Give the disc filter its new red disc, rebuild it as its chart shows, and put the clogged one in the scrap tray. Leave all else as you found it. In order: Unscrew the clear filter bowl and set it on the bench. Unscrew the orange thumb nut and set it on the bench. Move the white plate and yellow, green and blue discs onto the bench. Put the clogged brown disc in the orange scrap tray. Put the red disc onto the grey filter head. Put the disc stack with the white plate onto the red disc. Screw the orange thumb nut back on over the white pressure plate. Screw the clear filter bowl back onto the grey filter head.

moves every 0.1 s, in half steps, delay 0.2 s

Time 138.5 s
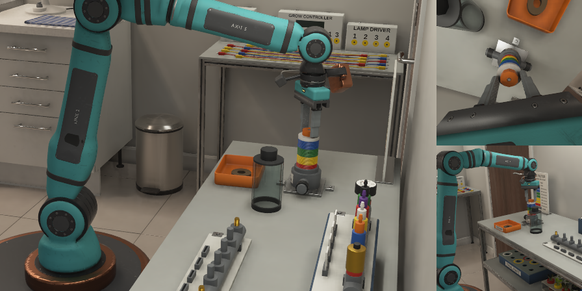C520 R562659697500600499456501590046

R498498499500368500500
R498498499500368500500
R497498501500368500500
R497496501499376502500
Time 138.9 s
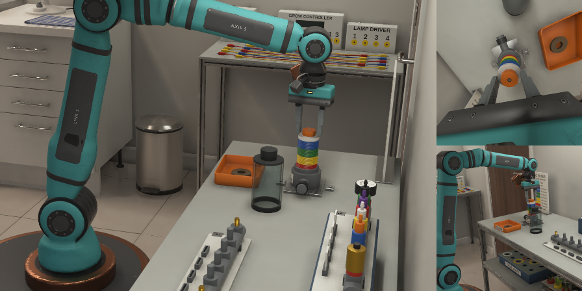C520 R562659697501600500404500528046

R498498499500414500500
R498498499500456500500
R498498499500488500500
hold
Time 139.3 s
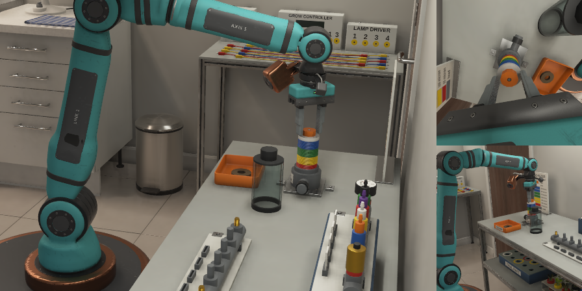C520 R562659697500600500408500461046

hold
R498496499500500500460
R498496499500500500460
R498498499500500500460
